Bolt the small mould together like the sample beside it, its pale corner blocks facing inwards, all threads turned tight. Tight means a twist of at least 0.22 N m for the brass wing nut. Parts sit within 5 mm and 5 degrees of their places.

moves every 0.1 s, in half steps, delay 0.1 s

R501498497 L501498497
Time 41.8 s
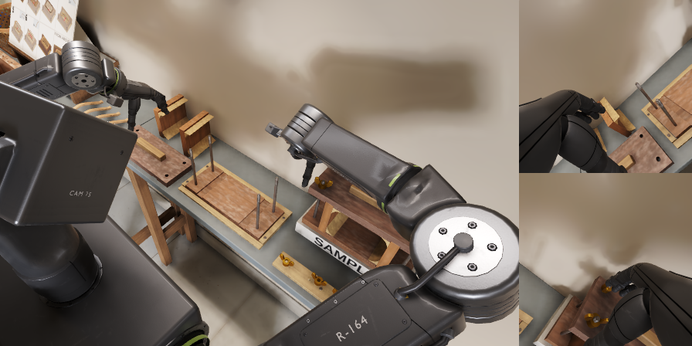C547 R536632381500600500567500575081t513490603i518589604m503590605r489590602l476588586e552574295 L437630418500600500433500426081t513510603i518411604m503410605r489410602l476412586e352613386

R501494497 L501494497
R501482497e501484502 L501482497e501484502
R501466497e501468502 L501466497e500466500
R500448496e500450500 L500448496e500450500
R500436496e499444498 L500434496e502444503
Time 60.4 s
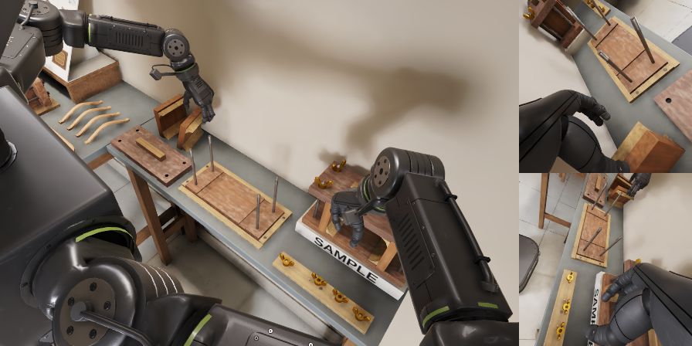C547 R542629339510596475463527589021t513516604i513563605m505537563r492534556l483533550e538575257 L459653455481595524420471553056t513495604i520426606m505426605r492467556l482467550e383584436

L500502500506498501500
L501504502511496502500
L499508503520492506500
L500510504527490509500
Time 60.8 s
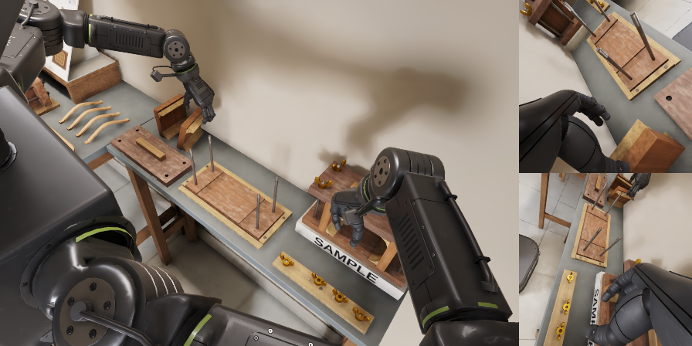C547 R542629339510596475463527589021t513516604i513563605m505537563r492534556l483533550e538575257 L459653455479594527420468551056t513495604i520426606m505426605r492467556l482467550e383584436

L499514506531486511500
L502514506534486512500
L500516504535486513500e534484502
L499516506533486514500e532486501
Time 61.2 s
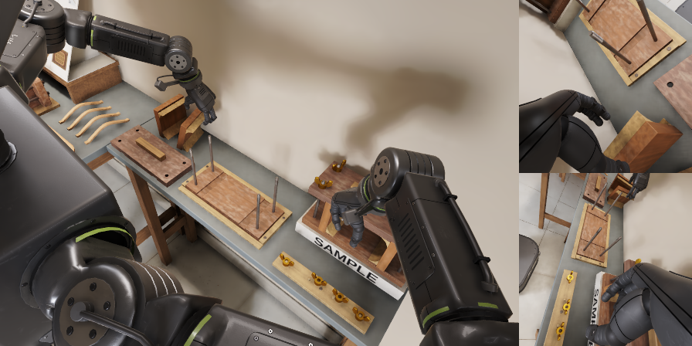C547 R542629339510596475463527589021t513516604i513563605m505537563r492534556l483533550e538575257 L459656457471586542419455537056t513495604i520426606m505426605r492467556l482467550e385582436

L497520507526488511500
L493528507517492508500
L487540506509496503500
L483548506
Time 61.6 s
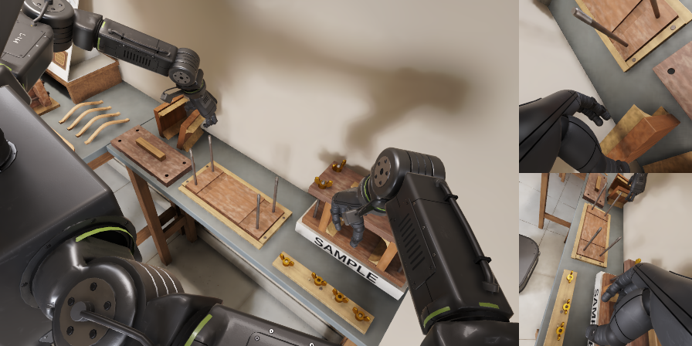C547 R542629339510596475463527589021t513516604i513563605m505537563r492534556l483533550e538575257 L458660459462577551420445525056t513495604i520426606m505426605r492467556l482467550e390581436

L484548505
L486542504t500497500i500502500m500503500
L489524502t500495500i500504500m500505500
L489510502t500495500m500505500
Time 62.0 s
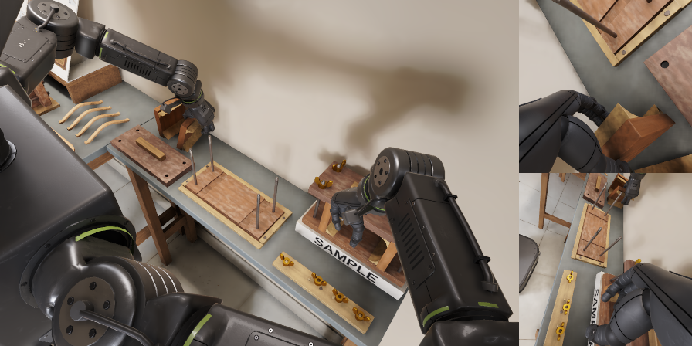C547 R542629339510596475463527589021t513516604i513563605m505537563r492534556l483533550e538575257 L456668460462577552421444524053t513494604i520427606m505428605r492467556l482467550e390585436

L491500501t500495500i500504500m500505500
L492498503t500495500i500504500m500505500
L494496502i500504500m500505500
L494496502t500496500i500505500m500505500
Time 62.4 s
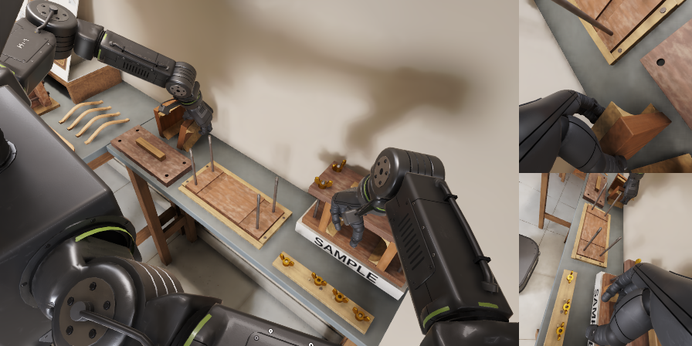C547 R542629339510596475463527589021t513516604i513563605m505537563r492534556l483533550e538575257 L455668460462577552420444524042t513488604i520433606m505434605r492467556l482467550e389585436

L494496502t500496500i500505500m500505500
L493498500t500496500i500506500m500505500
L493498500t500496500i500506500m500505500
Lt500496500i500506500m500505500
